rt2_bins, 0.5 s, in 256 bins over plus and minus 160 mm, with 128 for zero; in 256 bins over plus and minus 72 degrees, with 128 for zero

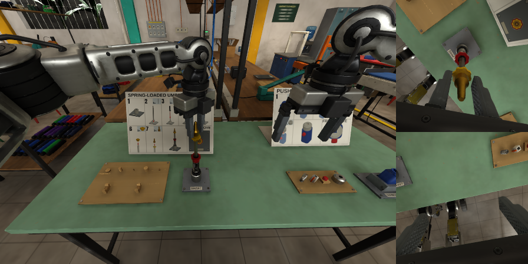R 393 -261 289, 0 0 -100, 0 -100 0, 110. L 473 0 251, 0 0 -100, 69 -72 -1, 31. Base. Camera 127 -1 501, 80 -1 -59, -2 -100 0

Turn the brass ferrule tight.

0 128 128 128 128 128 128 0 127 128 128 128 128 210 182 128 128 128
